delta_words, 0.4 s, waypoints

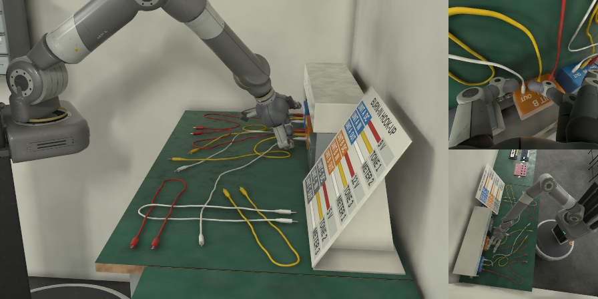R 205 529 1520, 47 81 35, 9 -44 89, 16, tips 0 -21 158, 30 122 159, 0 19 160, -30 124 157. Base. Camera 560, 0 35 94, 100 0 0

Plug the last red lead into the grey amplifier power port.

R left 89 up 14 near 126 tipnear 5 cw 23 tipleft 3 close 1t500500500i500503497m500500500r500500500 B500500500
